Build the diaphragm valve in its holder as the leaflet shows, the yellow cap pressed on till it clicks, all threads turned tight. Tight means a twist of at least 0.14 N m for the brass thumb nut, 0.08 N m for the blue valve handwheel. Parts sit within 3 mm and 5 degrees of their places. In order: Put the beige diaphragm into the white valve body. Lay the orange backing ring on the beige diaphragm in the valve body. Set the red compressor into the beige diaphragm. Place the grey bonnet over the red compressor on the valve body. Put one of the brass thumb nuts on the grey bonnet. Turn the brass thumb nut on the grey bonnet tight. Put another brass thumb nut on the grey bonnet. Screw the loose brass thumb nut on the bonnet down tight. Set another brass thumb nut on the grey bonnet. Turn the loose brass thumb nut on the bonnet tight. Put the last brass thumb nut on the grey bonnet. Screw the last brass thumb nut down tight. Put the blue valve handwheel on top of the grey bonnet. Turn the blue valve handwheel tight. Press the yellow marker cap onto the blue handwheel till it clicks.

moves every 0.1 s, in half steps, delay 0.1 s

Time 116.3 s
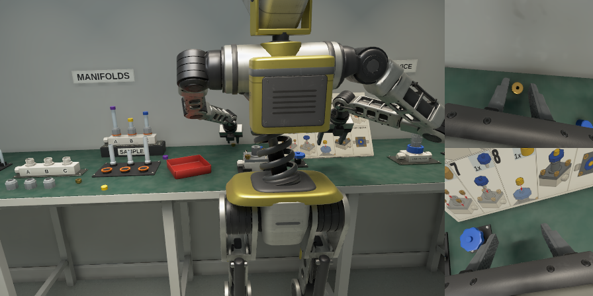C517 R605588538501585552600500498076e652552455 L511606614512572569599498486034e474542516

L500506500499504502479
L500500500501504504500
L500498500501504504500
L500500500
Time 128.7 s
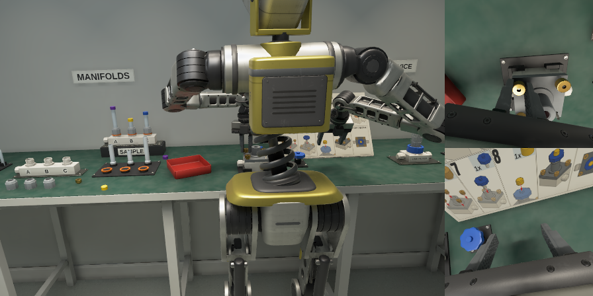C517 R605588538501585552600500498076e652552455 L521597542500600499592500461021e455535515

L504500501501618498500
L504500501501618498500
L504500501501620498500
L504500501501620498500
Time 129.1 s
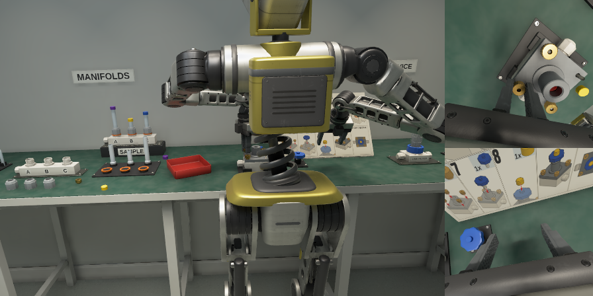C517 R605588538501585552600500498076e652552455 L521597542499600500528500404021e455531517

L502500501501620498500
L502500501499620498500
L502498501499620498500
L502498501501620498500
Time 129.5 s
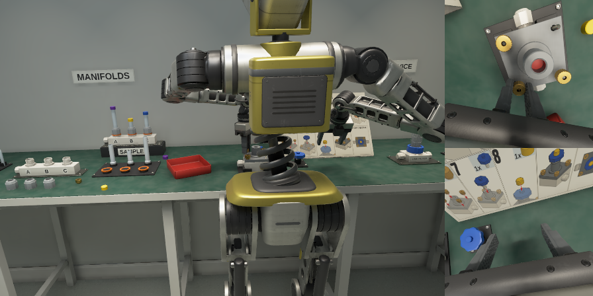C517 R605588538501585552600500498076e652552455 L521597542500600500442500419021e455528518

L502498501500620500500
L502498501500618500500
L502498501501618498500
L502498501501620498500
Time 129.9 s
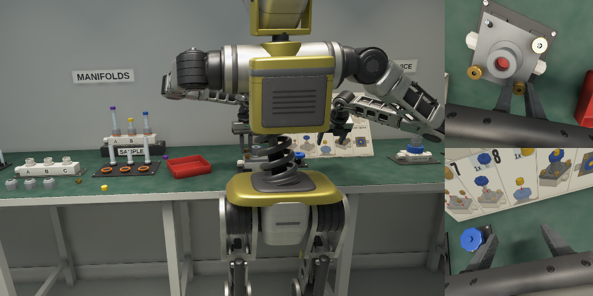C517 R605588538501585552600500498076e652552455 L521597542500600499400500495021e455525519

L502498501501620498500
L502498501501612498500
L502498501501570498500
L502498501500524500500
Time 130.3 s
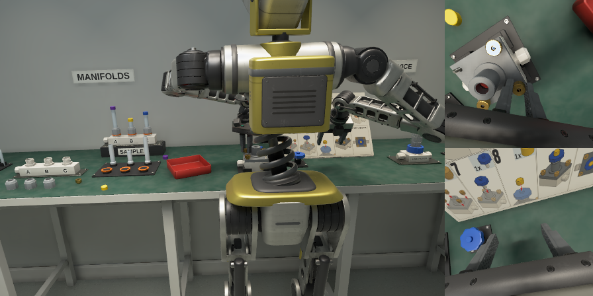C517 R605588538501585552600500498076e652552455 L521597542500600500432500573021e456522519

hold
hold
L502498501501450498510
L502498501500400500507e500500500
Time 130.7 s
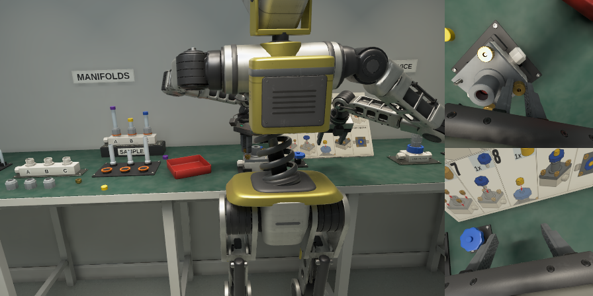C517 R605588538501585552600500498076e652552455 L521597542500600499441500580021e456522519

L502498501500380500500
L502498501500378500500
L502498501500378500500
L500502500500380500500
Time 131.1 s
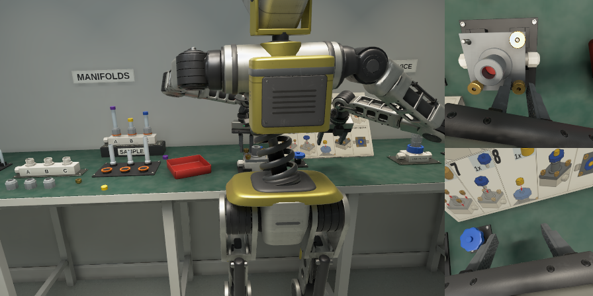C517 R605588538501585552600500498076e652552455 L522596542500600500401500513028e456523519

L498502499500380500500
L498502499500380500500
L499500502500380500500
L500500500500380500500
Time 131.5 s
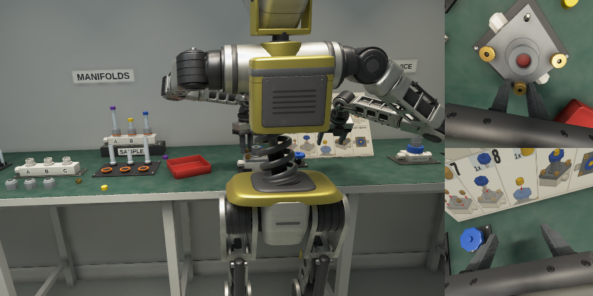C517 R605588538501585552600500498076e652552455 L522597542500600500429500430028e455526518

L498500499499382502500
L501500498500382500500
L500500500500380500500
L500500500500380500500
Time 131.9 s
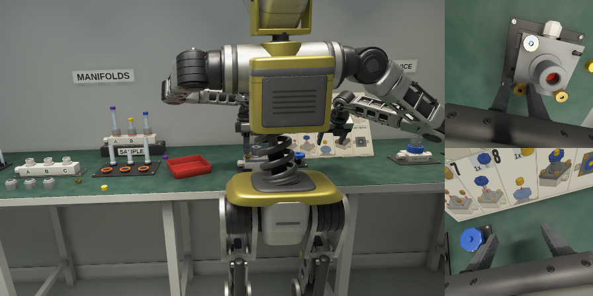C517 R605588538501585552600500498076e652552455 L521596542500600500510500400028e455530517

L500502500500382500500
L500500500500382500500
L500500500500380500500
L500502500500380500500
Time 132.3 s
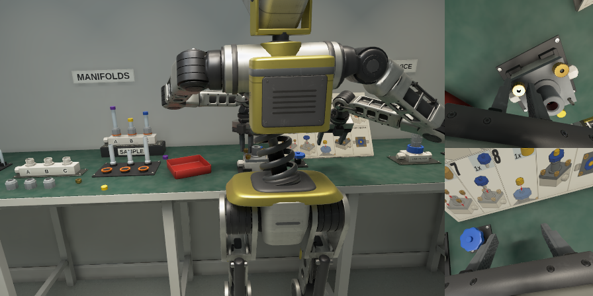C517 R605588538501585552600500498076e652552455 L521596542500600500584500446028e455534516

L502500501500382500500
L500500500498382499500
L500500500499380502500
L500500500499380502500
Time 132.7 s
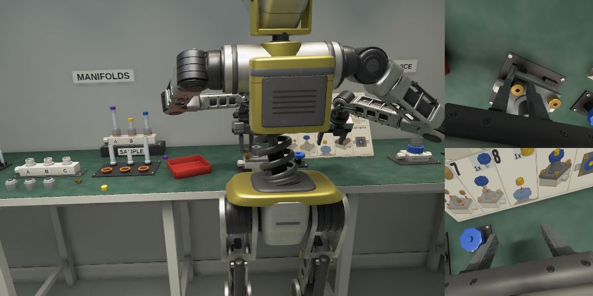C517 R605588538501585552600500498076e652552455 L522596542501600500598499521028e455538514

L500500500500380500500
L500500500500398500486
L500500500500480500500
L502500501500570500500
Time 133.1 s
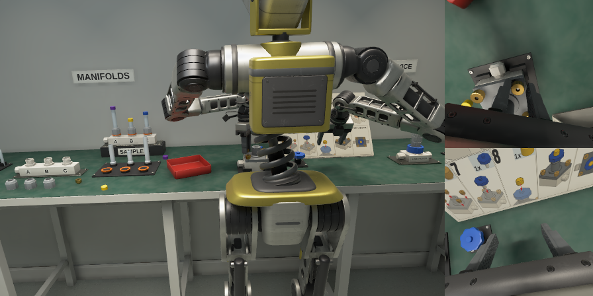C517 R605588538501585552600500498076e652552455 L521597542500600500539500592020e456543512

L502500501500612500500
L502500501501620498500
L502500501501620498500
L502500501501620498500
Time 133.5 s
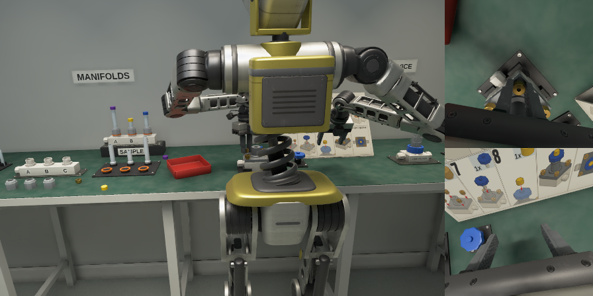C517 R605588538501585552600500498076e652552455 L521597542500600500588500548020e455539513

L502500501501620498500
L502500501501620498500
L502500501501620498500
L502500501501620498500
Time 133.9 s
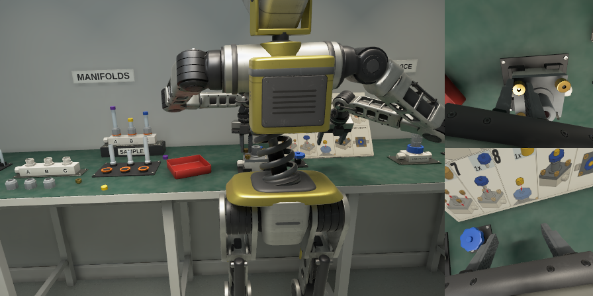C517 R605588538501585552600500498076e652552455 L521597542500600500596500472020e455535515

L502500501501620498500
L502500501501618498500
L502500501501618498500
L502500501500620500500
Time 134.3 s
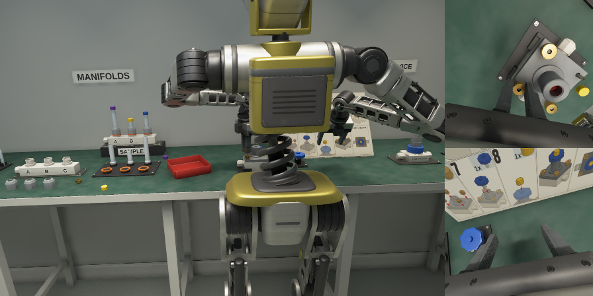C517 R605588538501585552600500498076e652552455 L521597542500600500527500404020e455531517

L502500501500620500500
L502500501500620500500
L502500501501620498500
L502498501501620498500
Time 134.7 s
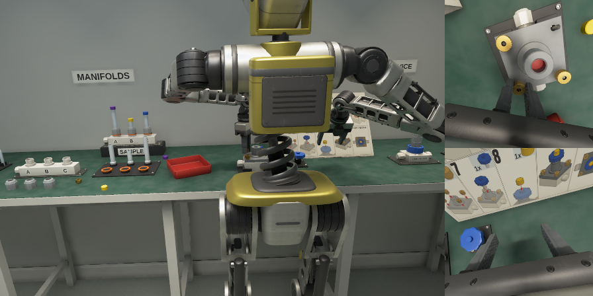C517 R605588538501585552600500498076e652552455 L521597542500600500442500419020e455528518

L502498501500618500500
L502498501500618500500
L502498501500620500500
L502498501500620500500
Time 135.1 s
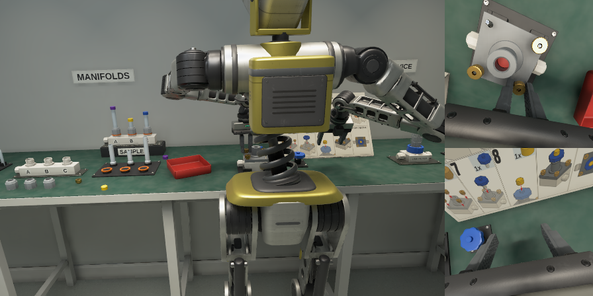C517 R605588538501585552600500498076e652552455 L521597542500600500400500495020e455525519

L502498501500620500500
L502498501500612500500
L502498501500570500500
hold
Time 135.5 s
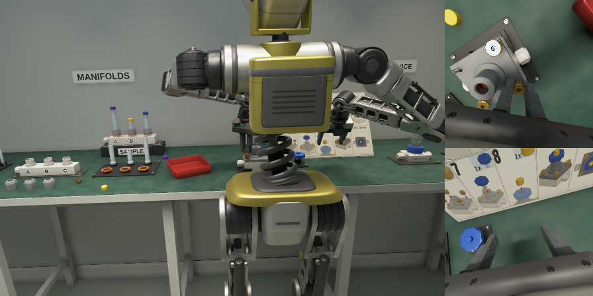C517 R605588538501585552600500498076e652552455 L521597542500600500432500574020e456522519

hold
hold
L502498501500450500510
L502498501500400500508e500500500
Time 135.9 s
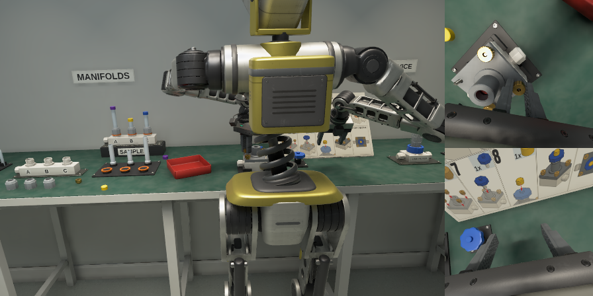C517 R605588538501585552600500498076e652552455 L521597542500600500441500580020e456522519

L502498501500380500500
L500504500499378502500
L498502499500378500500
L498500499500380500500
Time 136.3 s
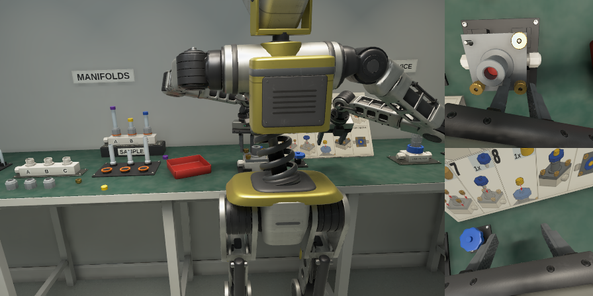C517 R605588538501585552600500498076e652552455 L522596542500600500401500513030e456523519

L500500500500380500500
L500500500500380500500
L499500502500380500500
L500500500498382499500
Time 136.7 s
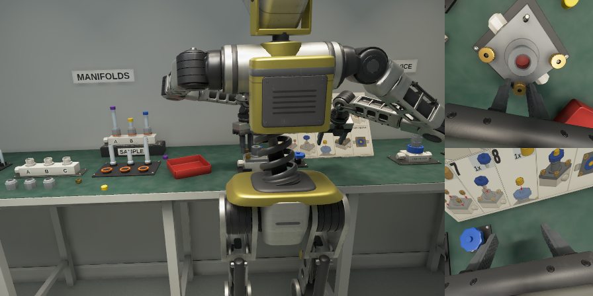C517 R605588538501585552600500498076e652552455 L522596542500600500429500430028e455526518

L500500500500382500500
L500500500500380500500
L500500500500380500500
L500500500499380502500
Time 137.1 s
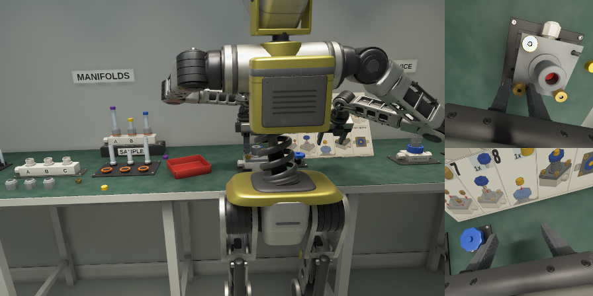C517 R605588538501585552600500498076e652552455 L522596542500600500510500401028e455530517

L500502500500382500500
L500500500500382500500
L498500499500380500500
L500502500500380500500
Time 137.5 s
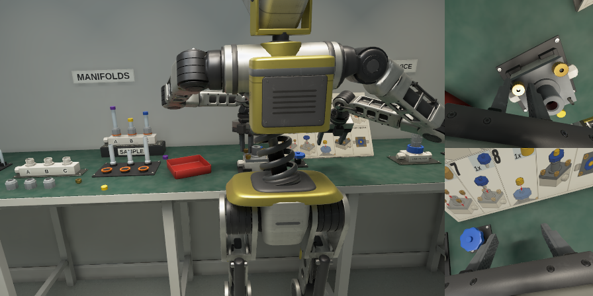C517 R605588538501585552600500498076e652552455 L521596542500600500584500446028e455534516

L500500500500382500500
L500500500499382502500
L502500501499380502500
L502500501500380500500
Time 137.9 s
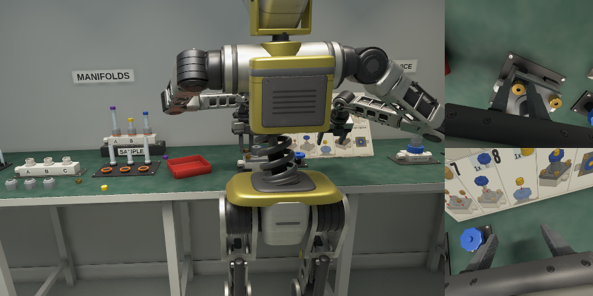C517 R605588538501585552600500498076e652552455 L521596542500600500595500532028e455538514

L500500500500380500500
L500500500500398500485
L500500500500480500500
L499500502500570500500
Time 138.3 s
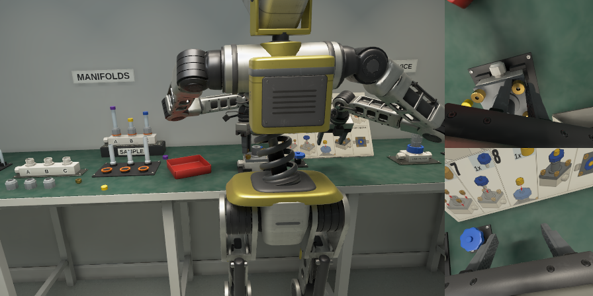C517 R605588538501585552600500498076e652552455 L521596542500600500539500592021e456543512

L499500502500612500500
L501500502501620498500
L501500502501620498504
L501500502501620498500
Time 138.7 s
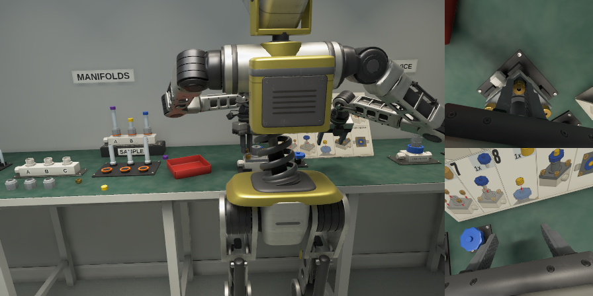C517 R605588538501585552600500498076e652552455 L521596542500600499588500548020e455539513

L501500502501620498500e497470511
L501500502501620498500
L501500502501620498500
L501500502501620498500
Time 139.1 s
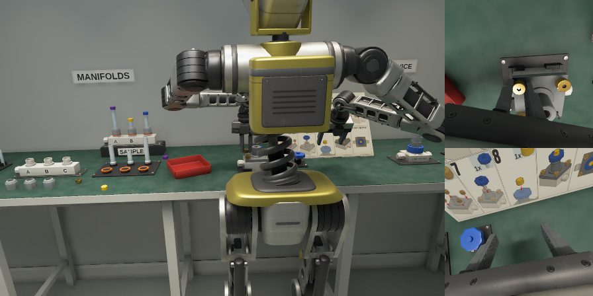C517 R605588538501585552600500498076e652552455 L521597542500600499592500462020e455534516

L503500503501620498500
L504500501501622498500
L504500501501622498500
L504500501501620498500
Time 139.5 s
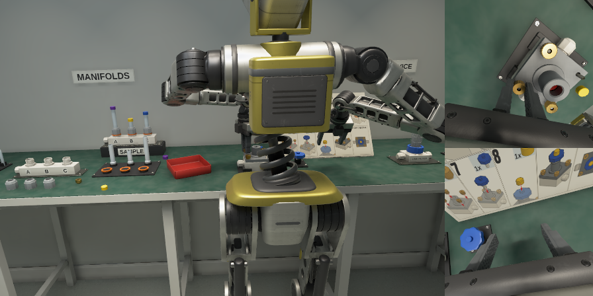C517 R605588538501585552600500498076e652552455 L521597542499600500528500404020e455530517

L504500501499620498500
L504500501499620498500
L504500501501622498500
L502500501501622498500
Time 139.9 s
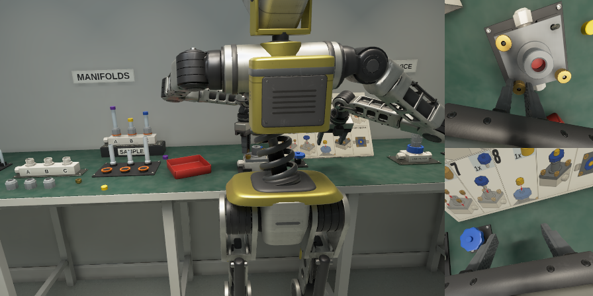C517 R605588538501585552600500498076e652552455 L521597542500600500442500418020e455527518

L502500499501620498500
L502500499501620498500
L502500499500620500500
L502500499500620500500
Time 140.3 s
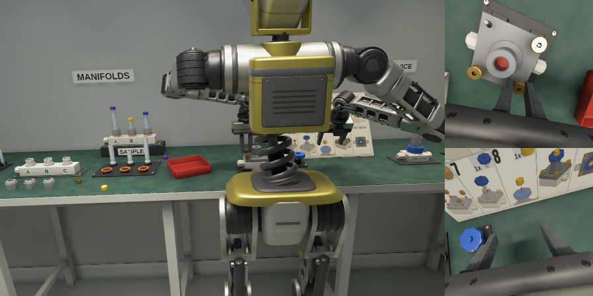C517 R605588538501585552600500498076e652552455 L521597542500600500400500495020e455524519

L502498499500618500500
L502498501500610500500
L500498500500570500500
L500498500500526500500
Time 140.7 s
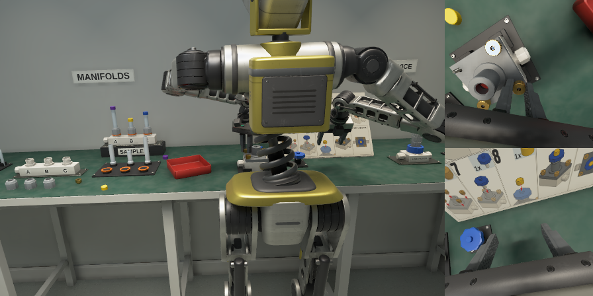C517 R605588538501585552600500498076e652552455 L521597542500600500432500573020e456522520

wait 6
L500496500
hold
hold
L500496500500450500510
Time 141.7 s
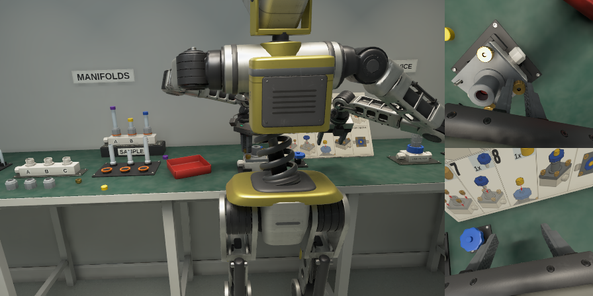C517 R605588538501585552600500498076e652552455 L521597542500600500441500580020e456521520

L500496500500400500508
L502498499500382500500
L500504500498382499500
L500502500500380500500
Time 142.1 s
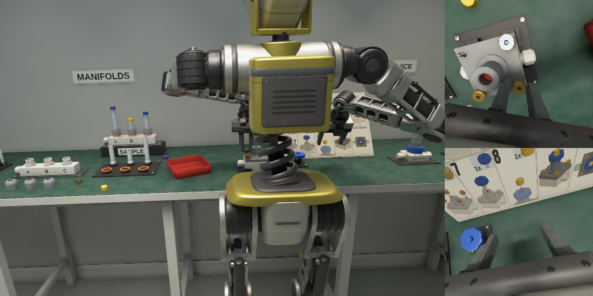C517 R605588538501585552600500498076e652552455 L521596542500600500406500534028e456523519

L498500499500380500500
L501500498500382500500
L500500500500382500500e499508498
L500500500500380500500
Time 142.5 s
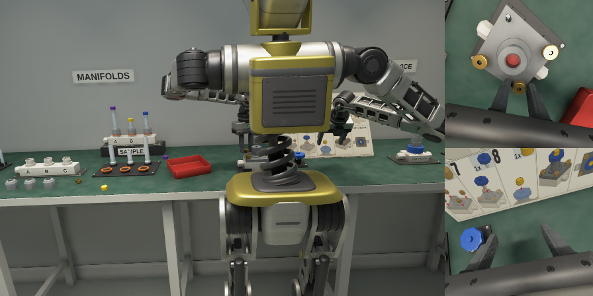C517 R605588538501585552600500498076e652552455 L521596542500600500409500458028e455526518

L500502500500380500500
L500502500500380500500
L500500500500380500500
L500500500498382499500
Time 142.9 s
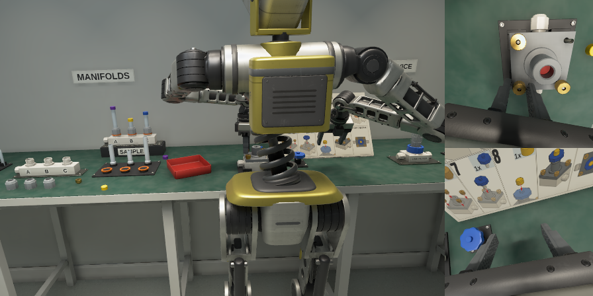C517 R605588538501585552600500498076e652552455 L521596542500600500488500401028e455529517

L500500500500382500500
L500500500499380502500
L500500500500380500500
L500500500500382500500
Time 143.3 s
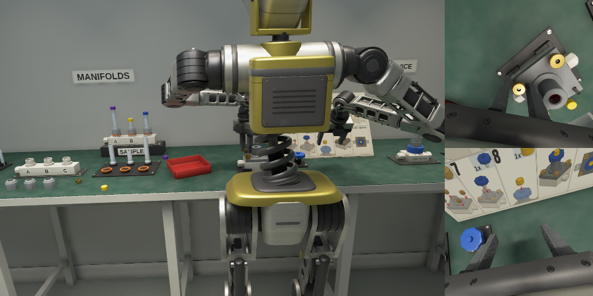C517 R605588538501585552600500498076e652552455 L521596542500600500570500429028e455532516

L500500500500382500500
L500500500500380500500
L500500500499380502500
L500500500499382502500e504514495
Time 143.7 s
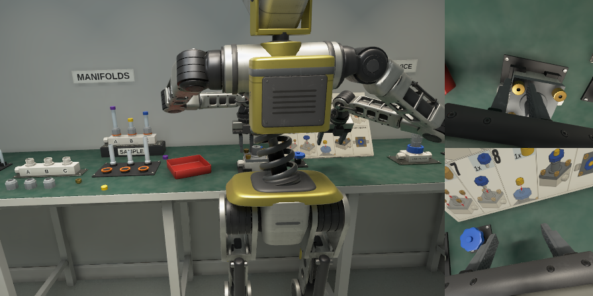C517 R605588538501585552600500498076e652552455 L521596542501600500599500510028e455537514

L501500498500382500500
L500500500500380500500
L500500500500396500485
L500500500500480500500
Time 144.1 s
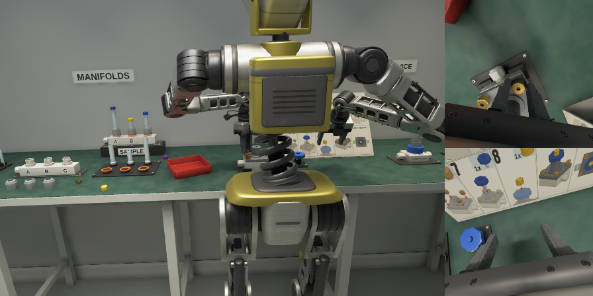C517 R605588538501585552600500498076e652552455 L521596542500600500554500584028e456541513

L499500502500570500500
L499500502500612500500
L501500502500620500500
L501500502500620500504
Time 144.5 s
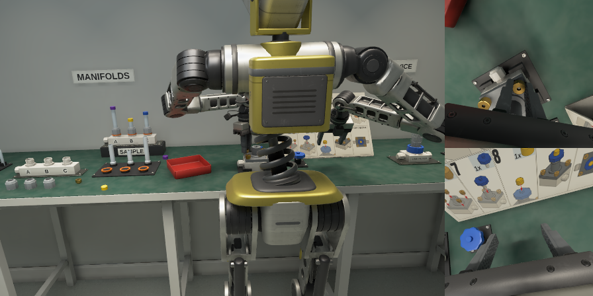C517 R605588537501585552600500498076e652552455 L521596542500600500575500566020e455539513

L501500502501618498500
L501500502501620498500
L501500502501620498500
L501500502501620498500
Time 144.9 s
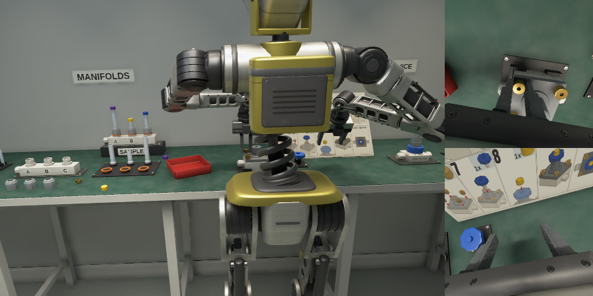C517 R605588538501585552600500498076e652552455 L521596542500600499598500483021e455535515

L501500502501620498500
L501500502501620498500
L502500501501620498500
L502500501501618498500
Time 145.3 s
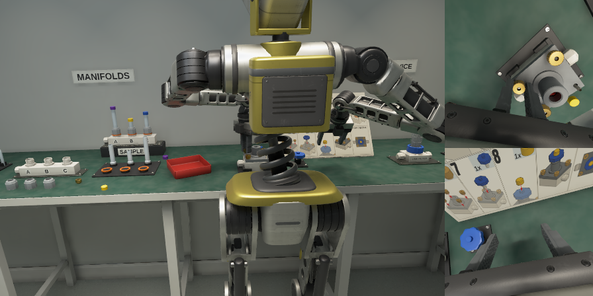C517 R605588538501585552600500498076e652552455 L521596542500600499548500412021e455531517

L502500501501618498500
L502500501501620498500
L502500501501620498500
L502500501500620500500
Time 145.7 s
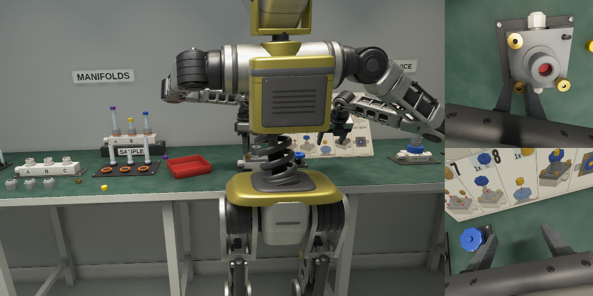C517 R605588538501585552600500498076e652552455 L521596542500600500461500408021e455528518

L502500501500620500500
L502500501500620500500
L502498501500618500500
L502498501501618498500
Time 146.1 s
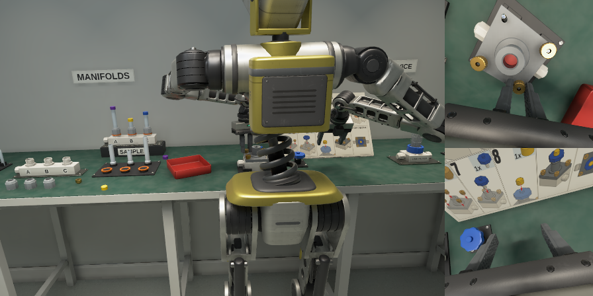C517 R605588538501585552600500498076e652552455 L521596542500600500404500473021e455525519

L502498501501620498500
L502498501500620500500
L502498501500612500500
L500498500500570500500
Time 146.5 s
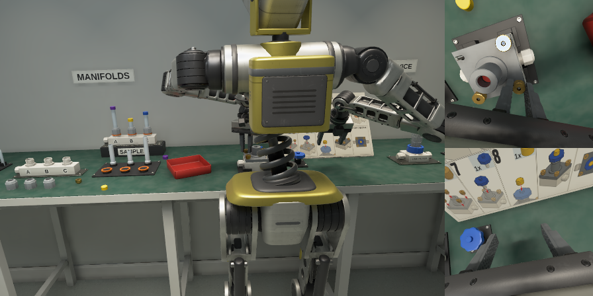C517 R605588538501585552600500498076e652552455 L521596542500600500413500549021e456522519

L501500498500526500500
hold
hold
L500500500500454500510
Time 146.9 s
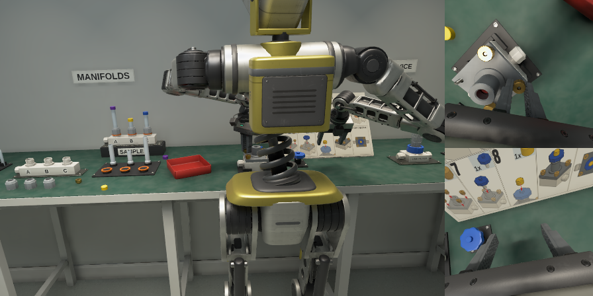C517 R605588538501585552600500498076e652552455 L521596542500600500440500580020e456521520

L500500500500408500508
L498500499500392500500e498502499
L498500499500392500500
L500500500500390500500
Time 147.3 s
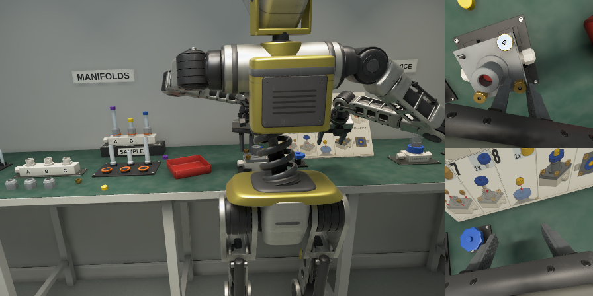C517 R605588538501585552600500498076e652552455 L522596542500600500408500538028e456522519

L500500500500390500500
L500500500500390500500
L500500500500406500486
L500500500500482500500
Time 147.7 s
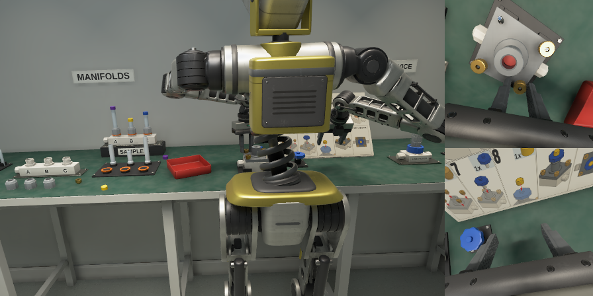C517 R605588538501585552600500498076e652552455 L522596542500600500409500458028e455524519

L500500500500564500500
L500500500500602500500
L500500500500610500500
L500500500500610500500
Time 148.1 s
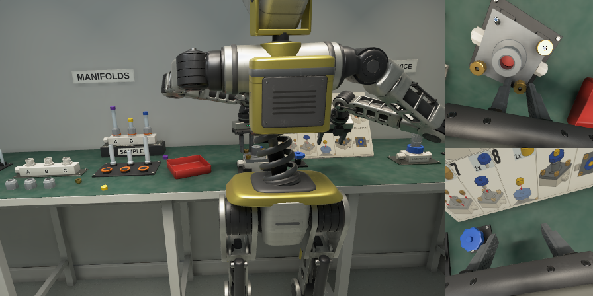C517 R605588538501585552600500498076e652552455 L521596542500600500402500482028e455524519

L502500501501610498500
L502500501501610498500
L502500501500602500492
L500500500500564500500
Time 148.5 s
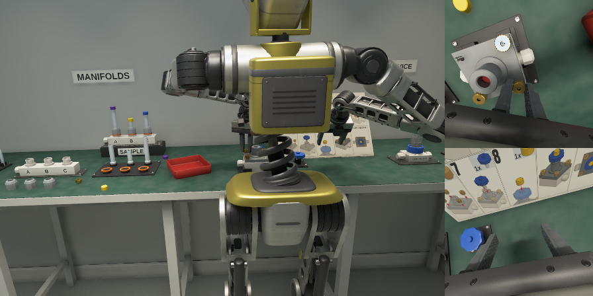C517 R605588538501585552600500498076e652552455 L521596542500600500420500560021e456522519

L500500500500526500500
L500500500500506500504
hold
hold
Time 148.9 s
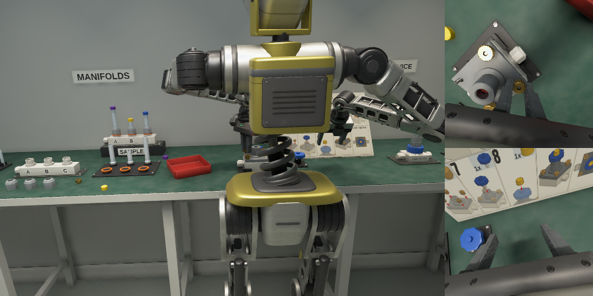C517 R605588538501585552600500498076e652552455 L521596542500600500440500580020e456521520

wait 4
L500502500
hold
hold
L500502500500500500510
L500502500500500500508
hold
hold
L500494500500484500500
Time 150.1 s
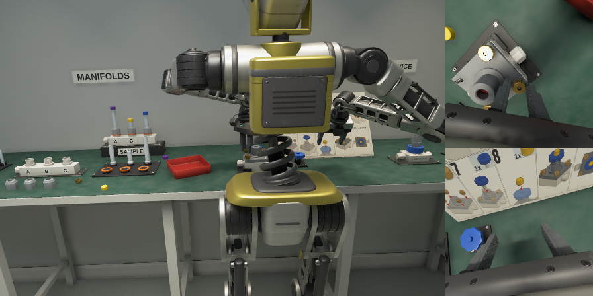C517 R605588538501585552600500498076e652552455 L522596542500600500440500580028e456521520

L500482500500456500500
L500470500500428500500
L498462499500406500500
L484464497500396500500
